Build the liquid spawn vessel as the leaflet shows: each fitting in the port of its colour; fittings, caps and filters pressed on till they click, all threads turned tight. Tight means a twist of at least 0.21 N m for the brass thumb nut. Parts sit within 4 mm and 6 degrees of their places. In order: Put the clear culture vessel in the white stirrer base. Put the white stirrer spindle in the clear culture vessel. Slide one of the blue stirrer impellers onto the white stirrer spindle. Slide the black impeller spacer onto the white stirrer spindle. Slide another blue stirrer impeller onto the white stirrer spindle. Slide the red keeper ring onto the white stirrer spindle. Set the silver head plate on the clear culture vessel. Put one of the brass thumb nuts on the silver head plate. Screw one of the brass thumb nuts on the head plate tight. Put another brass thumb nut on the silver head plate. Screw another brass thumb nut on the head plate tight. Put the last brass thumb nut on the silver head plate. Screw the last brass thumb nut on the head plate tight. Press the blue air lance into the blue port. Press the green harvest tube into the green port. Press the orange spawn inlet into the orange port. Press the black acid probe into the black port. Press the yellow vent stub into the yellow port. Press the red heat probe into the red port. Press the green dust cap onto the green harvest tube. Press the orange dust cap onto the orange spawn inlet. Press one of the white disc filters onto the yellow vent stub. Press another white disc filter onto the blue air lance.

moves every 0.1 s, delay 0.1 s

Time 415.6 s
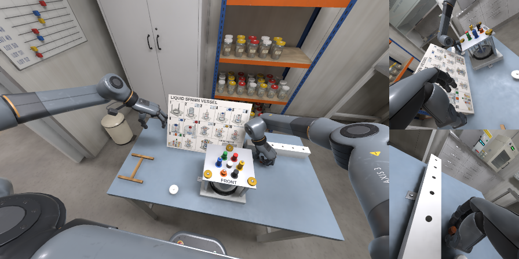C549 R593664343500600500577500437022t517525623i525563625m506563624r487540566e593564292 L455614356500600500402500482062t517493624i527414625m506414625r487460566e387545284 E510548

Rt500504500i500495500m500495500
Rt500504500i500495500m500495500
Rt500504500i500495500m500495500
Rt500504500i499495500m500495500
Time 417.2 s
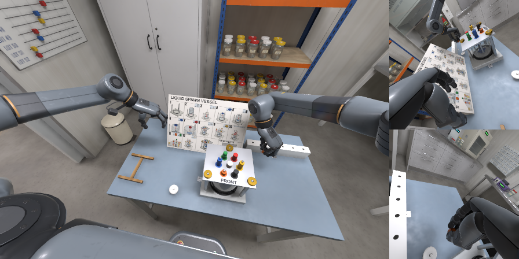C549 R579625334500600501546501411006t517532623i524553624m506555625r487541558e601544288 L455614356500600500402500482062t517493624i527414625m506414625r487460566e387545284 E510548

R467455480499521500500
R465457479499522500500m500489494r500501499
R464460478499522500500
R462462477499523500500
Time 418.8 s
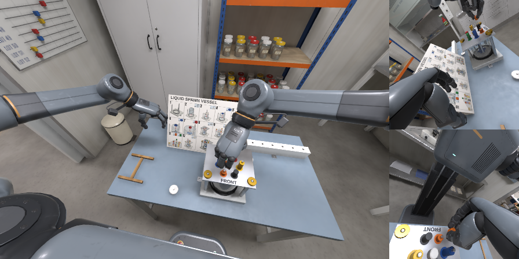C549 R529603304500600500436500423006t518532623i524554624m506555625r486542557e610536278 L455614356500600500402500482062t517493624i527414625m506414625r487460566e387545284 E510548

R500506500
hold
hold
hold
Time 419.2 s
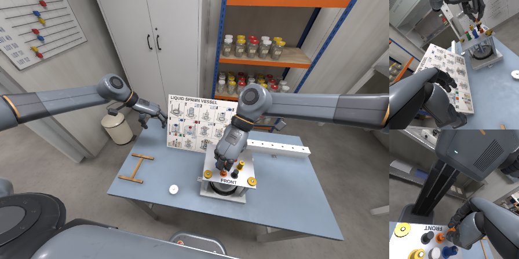C549 R529605304500600500436500423006t517532623i524554625m506555625r486543556e610537278 L455614356500600500402500482062t517493624i527414625m506414625r487460566e387545284 E510548

R500502500
R501505499500500501500
R501510499
R500514499501500501500
R500515500
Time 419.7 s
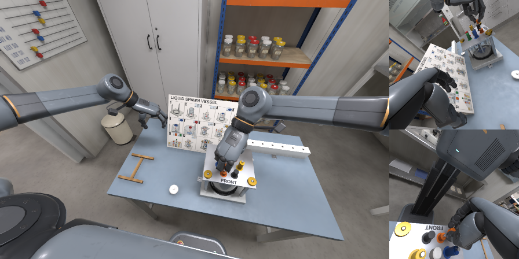C549 R529608304499600500436499423006t517532623i524554625m506555625r486543556e611539278 L455614356500600500402500482062t517493624i527414625m506414625r487460566e387545284 E510548

R500512500
R500510500
R500508500
R500505499
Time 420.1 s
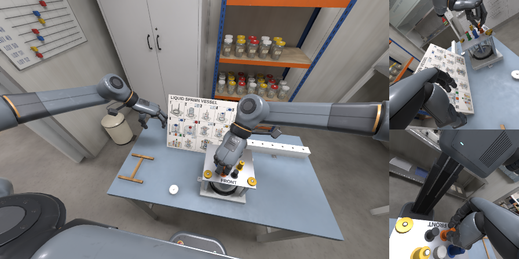C549 R529614304498600501436499423006t517532623i524554625m506555625r486543556e610541279 L455614356500600500402500482062t517493624i527414625m506414625r487460566e387545284 E510548

hold
hold
R500499500
Rt500510497i500495498m500494497
R500500500500499500500t500503499i500498499m500498499
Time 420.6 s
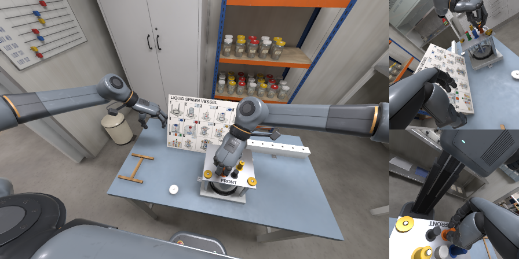C549 R529614304498600501436499423007t517532623i524554625m506556625r486543556e610541279 L455614356500600500402500482062t517493624i527414625m506414625r487460566e387545284 E510548

R500500500500498500500t500499500i500501500m500501500
Rt500499500i500501500m500501500
R500500500t500499500i500502500m500502500
Rt500498500i500502500m500502500e500498500
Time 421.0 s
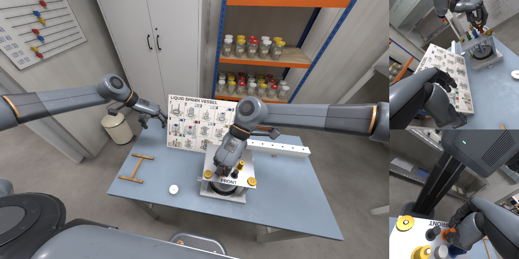C549 R529614304498600501438499422011t517529623i524556625m506558625r486543556e610541279 L455614356500600500402500482062t517493624i527414625m506414625r487460566e387545284 E510548

Rt500495500i501508500m500507500r500499502
Ri501509500m500508499r500499505
R500499500t500498500m500505499r500499505
R500495500500501500500t500502500i500503500m500502500r500499505
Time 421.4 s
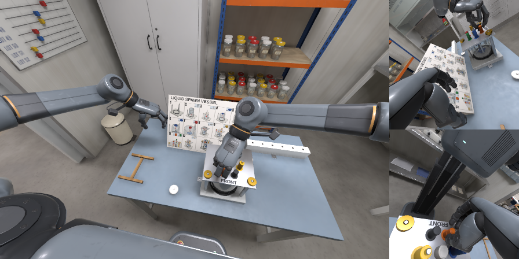C549 R529614304498600501438499422023t517525623i525565625m506565624r487542560e610541280 L455614356500600500402500482062t517493624i527414625m506414625r487460566e387545284 E510548

R500491501500502500500t500503500r500499505
R501490503499501499500r500499505
R501492503499500498500
R500495502
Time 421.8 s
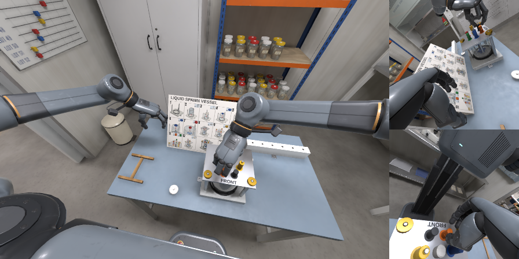C549 R530610305500600500436500423020t517528623i525565625m506565625r487540566e610539279 L455614356500600500402500482062t517493624i527414625m506414625r487460566e387545284 E510548

R500498501
hold
hold
Rt500502500i500497500m500497500
Rt500504500i500495500m500495500
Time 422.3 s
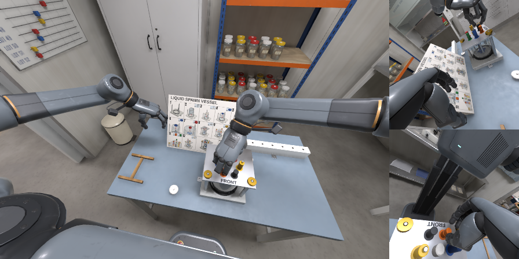C549 R530610305500600500437500423018t517529623i525564625m506564625r487540566e609539279 L455614356500600500402500482062t517493624i527414625m506414625r487460566e387545284 E510548

Ri500495500m500495500
Rt499504500i499495500m500494500
Rt499504500i499495500m500494500
Rt500504500i499495500m500494500
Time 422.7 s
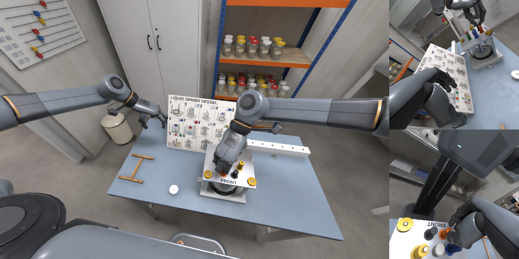C549 R530610305500600500437500423008t517533623i524558625m506557625r487540566e609539279 L455614356500600500402500482062t517493624i527414625m506414625r487460566e387545284 E510548

Rt500504500i499494500m500494500
Rt500504500i500495499
Rt500504500i500496499
Rt500504500i500498500
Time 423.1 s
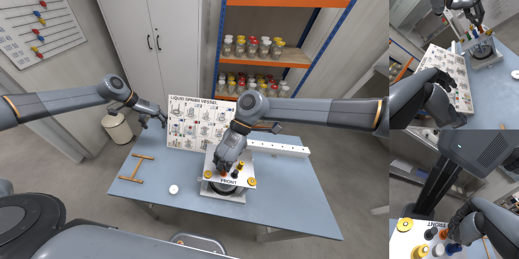C549 R530610305500600500437500423000t517538624i524552624m506552625r487540566e609539279 L455614356500600500402500482062t517493624i527414625m506414625r487460566e387545284 E510548

R500501500i500501500
R500505500t501510496i500494498m500494497r500500499
R500509499t503525489i499486494m500488493r500500497
R500511500t504529485i499483493m500486491
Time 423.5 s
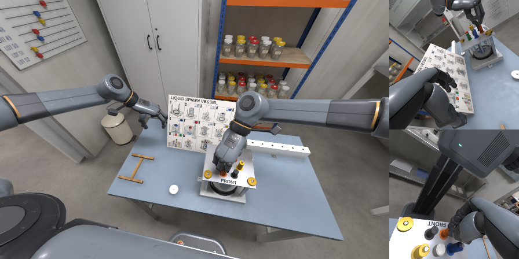C549 R530612305500600500437500423000t516542623i524551624m506549623r487541565e609540280 L455614356500600500402500482062t517493624i527414625m506414625r487460566e387545284 E510548

R501511500t503521491i499488495m500490495r500500497
R501515501t503515494i499490496m500493497r500500497
R501518501t502509496i499493497m500495498
Rt501505498i500496498m500498499r500501498
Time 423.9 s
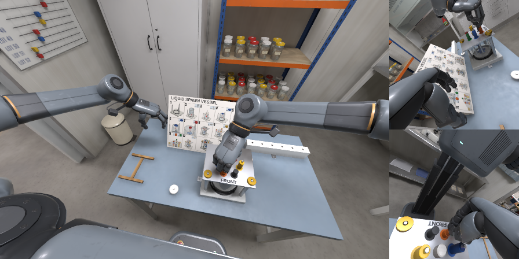C549 R529613306499600500436500423000t516543622i524551625m506547623r487541561e609541281 L455614357500600500402500482062t517493624i527414625m506414625r487460566e387546285 E510548

Rt501503499i500497499m500499500r500501500
R500501503r500500502
hold
Rt501505499m500500499
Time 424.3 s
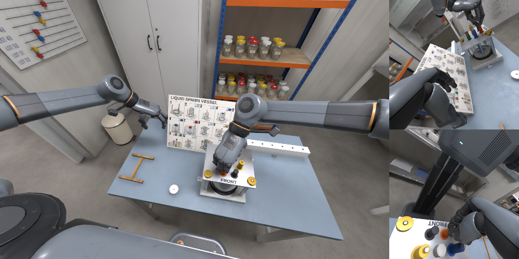C549 R529612305500600499437499423000t517541623i524552625m506548624r487541563e609540280 L455614356500600500402500482062t517493624i527414625m506414625r487460566e387545284 E510548

Rm500498499r500500501
hold
R501499501t501504499i500497499m500499500 L500501498
R501491501500501500500t500494501i501507501m500509502r500500501 L501501491500503500500
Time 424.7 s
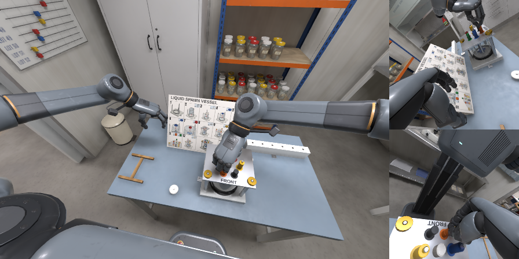C549 R529612305500600500437500423000t517541623i524552625m506548624r487541563e609540280 L455614356500600500402500482062t517493624i527414625m506414625r487460566e387545284 E510548

R505481502500504500500t500477502i502525502m500523502r500499503 L503501480500506500500
R518472503501511500500t500468501i503530500m500531501 L504506467500507500500
R533470505501518500500t500474499i502520499m500523499r500500502 L506512456500509500500
R547477509500522500500i501513498m500517499r500500501 L509517449500510500500
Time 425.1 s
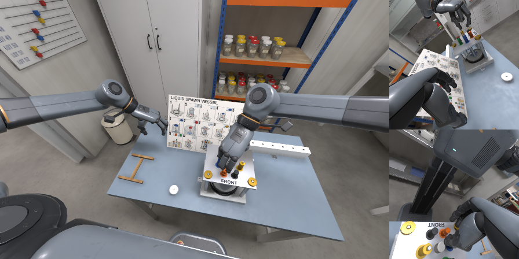C549 R537602307500600501425500434048t517513624i526579626m506577625r487540566e616535271 L457617343500600500400500493062t517493624i527414625m506414625r487460566e384543278 E510548

R557486512499523500500t500494499m500509499 L512522447500510500500
R560494514499522500500 L513526449500511500500
R559499514500521500500 L514528452499512500500
R559502513500521500500e510496466 L517531454499513500500
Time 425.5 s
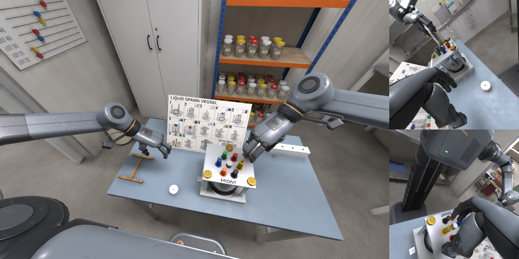C549 R562598313499600500407499462062t517507623i527586625m506586624r487540567e624534252 L462628320500600500401499510062t517493624i527414625m506414625r487460566e382542273 E510548

R560504513500521499500 L519534457500513500500
R559506513500521499500 L521536465500513500500
R559509513500521499500 L521536473499513500500
R559510514500521500500 L518530484499511500500
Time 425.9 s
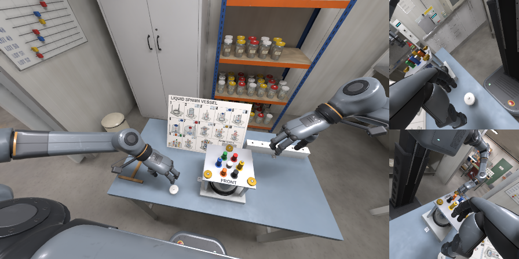C549 R592601319499600500400499498062t517507623i527586625m506586624r487540567e627534241 L473645304499600500405500532062t517492624i527414625m506414625r487460566e384553280 E510548

R558512514500520500500 L513523493500509499500
R557514512500521499500 L508516497500507499500
R556516511500522499500 L505511499500505500500
R551519511500521499500 L503507500
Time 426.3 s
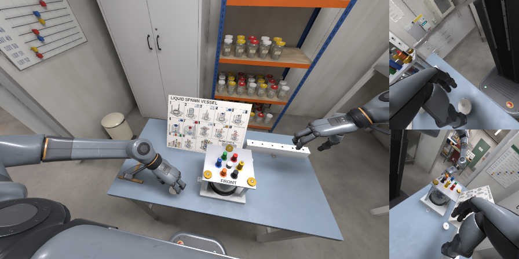C549 R614606324499600500404499527062t517507623i527586625m506586624r487540567e628536239 L476652302500600500408500540062t517492624i527414625m506414625r487460566e387561285 E510548

R543521510500519499500 L502505500500502500500
R528520507500515499500
R515516504500511499500
R505508501500506499500 L499500500
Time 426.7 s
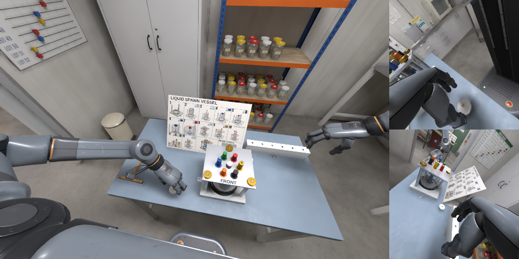C549 R628615327499600500413500549062t517507623i527586625m506586624r487540567e628540240 L476653302500600500409500542062t517492624i527414625m506414625r487460566e388562286 E510548

R500502500
hold
hold
hold
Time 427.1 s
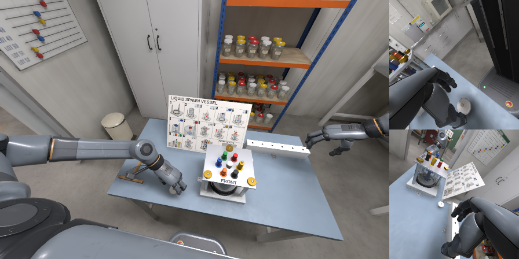C549 R628615327500600500413500550062t517507623i527586625m506586624r487540567e629540240 L476653302500600500409500542062t517492624i527414625m506414625r487460566e388562286 E510548

L500501500m500501500
L500506500t500495500i500505500m500505500e503501504
Re499496502 L500512501
L500518502i500505500m500505500
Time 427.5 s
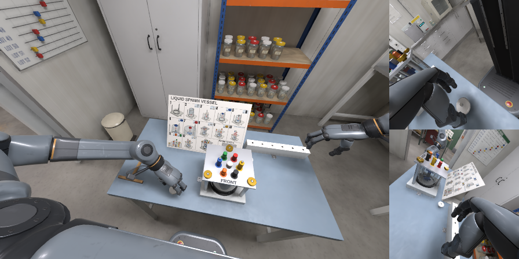C549 R628615327500600500413500550062t517507623i527586625m506586624r487540567e628539240 L476656303500600500409500542054t517489624i527418625m506418625r487460566e388563287 E510548

L500521500t500496500i500505500m500505500
L500519500i500505500m500505500
L500515500501500500500t500496500i500505500m500505500
L500508499t500496500i500505500m500505500
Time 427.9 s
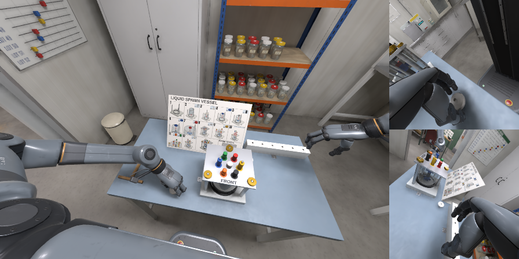C549 R628615327500600500413500550062t517507623i527586625m506586624r487540567e628539240 L476664303500600500409500542045t517485624i526424625m506424625r487460566e390568288 E510548

Lt500496500i500505500m500505500
L500500500t500496500i500505500m500505500
Lt500495500i500505500m500505500
Lt500500499i500505500m500500499
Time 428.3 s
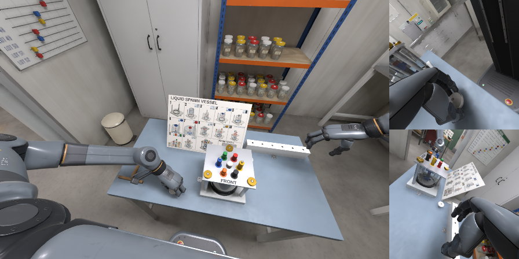C549 R628615327500600500413500550062t517507623i527586625m506586624r487540567e628539240 L476664303500600500409500542037t517482624i526429625m506429625r487460566e390568288 E510548

Lt500494499i500502499m500503499
Lt501483497i500506498m500507497r500500498
L500499500t502475495i499510498m500511497r500500497
L501491497t502481496i499508498m500509497
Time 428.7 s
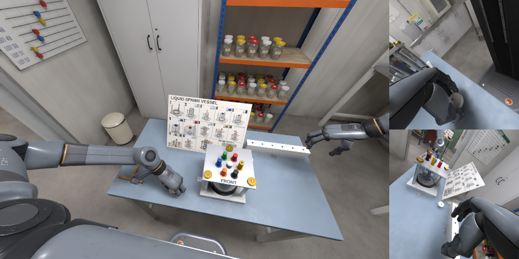C549 R628615327500600500413500550062t517507623i527586625m506586624r487540567e628539240 L476664303500600500409500542034t517480623i526430624m506429624r487460565e390568288 E510548

L503482492i499509498m500510497r500500497
L509474480r500500497
L516469469r500500497
L523464464t501480496i499510498m500511497r500500497
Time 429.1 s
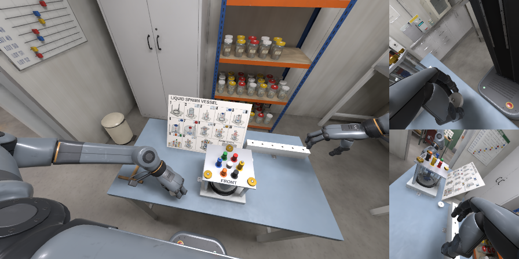C549 R628615327500600500413500550062t517507623i527586625m506586624r487540567e628539240 L481654295500600500409500542034t517480623i526430625m506429624r487460561e389562287 E510548

L528461464t502478495i499511498m500512497
L533458470t502475494i499512497m500513496r500499497
L537456476t502474493
L539456485m500513495
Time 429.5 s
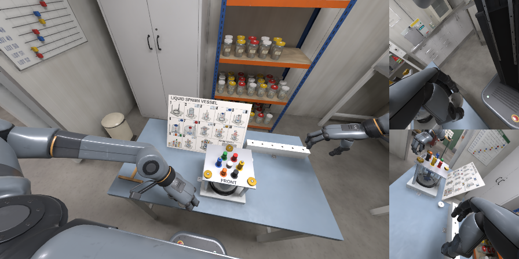C549 R628615327500600500413500550062t517507623i527586625m506586624r487540567e628539240 L495635282500600501409500542034t517480623i526431625m506429625r487459558e393558294 E510548

L541457493t502477494i499510497m500512496r500499499
L543457502499500500500t502482496i499508498m500510497
L544458510r500499499e539492532
L543461518e541488528
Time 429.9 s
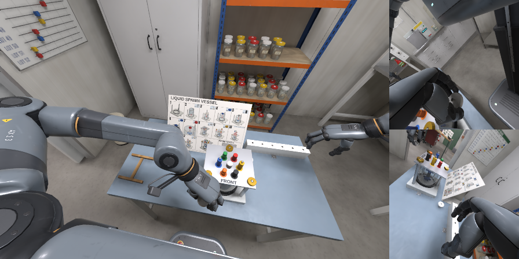C549 R628615327500600500413500550062t517507623i527586625m506586624r487540567e628539240 L513617282500600500409500542034t516480623i526431625m506429625r487458557e408555308 E510548

L542463524e539489523
L541465530t502480496i499509498
L539469534t503477495i499510498m500512496
L537474537t503475494i499512497m500513496
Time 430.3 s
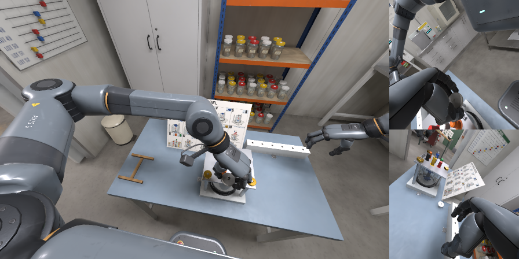C549 R628615327500600500413500550062t517507623i527586625m506586624r487540567e628539240 L531601295500600500409500542034t517480623i526431625m506429625r486458556e425551317 E510548

L533478538t503474493m500513495
L526485533
L518492525
L509502514
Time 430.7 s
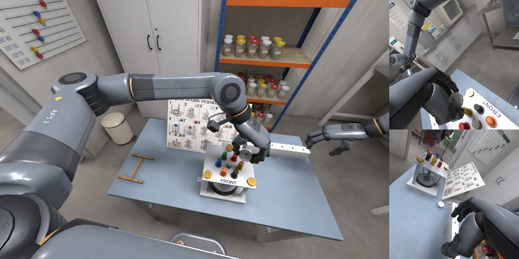C549 R628615327500600500413500550062t517507623i527586625m506586624r487540567e628539240 L543594309500600500409500542033t517480623i526431625m506429625r486458556e436550320 E510548

L502509504
L499509500
L500506500
L500503500
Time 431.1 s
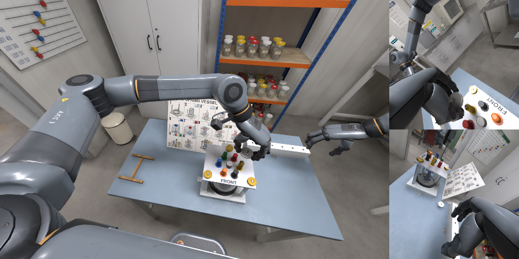C549 R628615327500600500413500550062t517507623i527586625m506586624r487540567e628539240 L544598311500600500409500542033t517480623i526431625m506429625r486458556e437552320 E510548

hold
hold
hold
L500508499
L500515498499500499500
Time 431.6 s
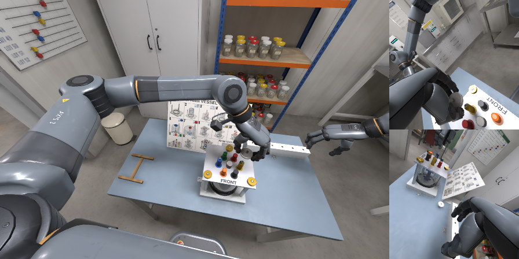C549 R628615327500600500413500550062t517507623i527586625m506586624r487540567e628539240 L544598311500600500409500542033t517480623i526431625m506429625r486458556e437553320 E510548

L500518499
L500519500
L500515500
L500511500
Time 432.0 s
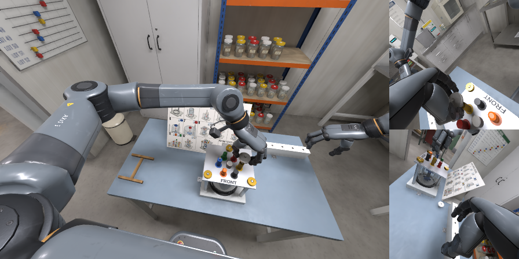C549 R628615327500600500413500550062t517507623i527586625m506586624r487540567e628539240 L544606310501600499409501542033t517480623i526431625m506429625r486458556e437557320 E510548

hold
hold
L500500500
hold
Lt502480496i499509498m500510497
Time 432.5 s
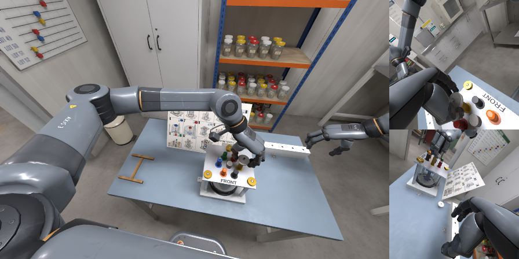C549 R628615327500600500413500550062t517507623i527586625m506586624r487540567e628539240 L544608310501600499409501542034t517480623i526431625m506429625r486458556e437557320 E510548

L500500499500499500500t500493499i500503499m500504499
L500500500500498500500t500501500i500499500m500499500
Lt500501500i500499500
Lt500501500i500498500m500498500
Lt500501500i500498500m500498500
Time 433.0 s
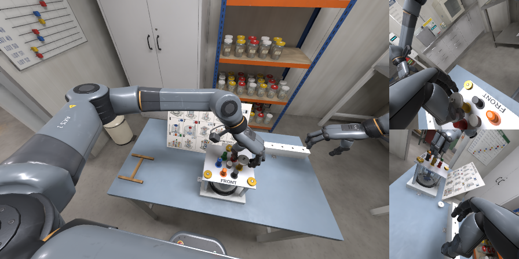C549 R628615327500600500413500550062t517507623i527586625m506586624r487540567e628539240 L544608310501600499408501540038t517483624i526429625m506428625r486458556e437557320 E510548

Lt500505500i501493500m500494500r500501502
Li501493500m500494500r500501505
L500499499t500502500r500501505
L500495499500501500500r500501506
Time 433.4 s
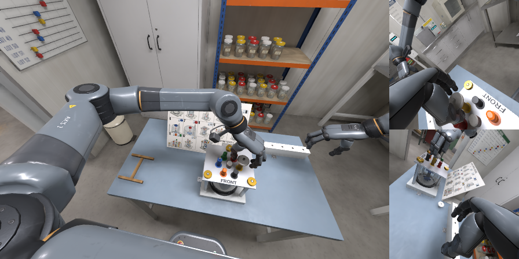C549 R628615327500600500413500550062t517507623i527586625m506586624r487540567e628539240 L544608310501600499408501540049t517487624i526422625m506421625r487459560e437557320 E510548

L499490500500502500500r500501505
L499489501501501501500r500501504
L500491501
L500494500r500500501
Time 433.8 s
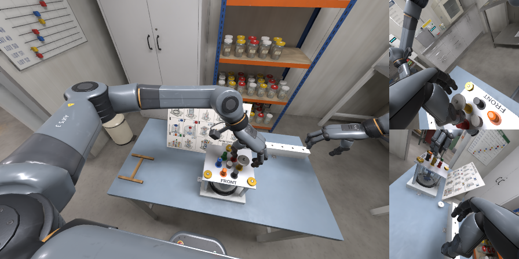C549 R628615327500600500413500550062t517507623i527586625m506586624r487540567e628539240 L544605310500600500409500541049t517486624i526421625m506421625r487460566e437555320 E510548

Lr500500501
hold
hold
Lt500494500i499506500m500506500
Lt500489500i499511500m500512500
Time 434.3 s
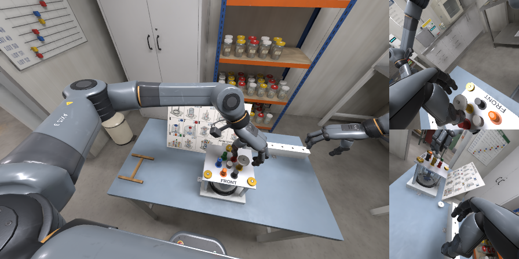C549 R628615327500600500413500550062t517507623i527586625m506586624r487540567e628539240 L544604310500600500409500541046t517485624i526422625m506422625r487460567e437555320 E510548

Lt500488500i499512500m500513500
Lt500489500i499512500m500512500
Lt500491500i499506500m500506500
Lt500497500i500505500m500504500
